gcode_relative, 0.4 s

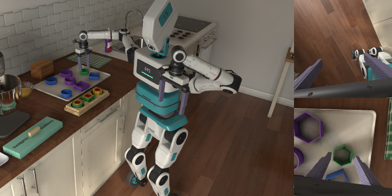R 156 -703 56, 0 0 -100, -97 -22 0, 72. L 320 361 311, 0 0 -100, 0 -100 0, 128. Base. Camera 1234 1130 1017, -61 -62 -50, -74 66 8

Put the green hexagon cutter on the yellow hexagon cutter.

T1 G91 G1 X0.1 Y0.6 Z-19.9
